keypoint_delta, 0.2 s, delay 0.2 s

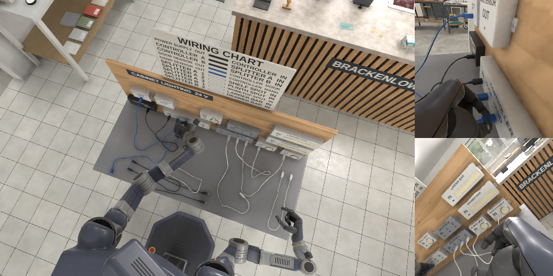R 345 1222 33, -77 14 63, 63 0 77, 19, tips 15 23 124, 15 71 126, 7 44 74, -10 40 66, -22 39 59. L -119 1317 518, 18 77 61, 96 0 -29, 0, tips 13 -37 124, 16 -58 126, 7 -45 63, -10 -43 56, -22 -42 51. Base. Camera 1402, 0 95 31, 100 0 0

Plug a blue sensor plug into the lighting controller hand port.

R482499522489509476482510481t500500500i500499500m500500500r500500500l500500500 L500500503501499500502499500t505473488i506530485m500500500r500500500l500500500 B500500500
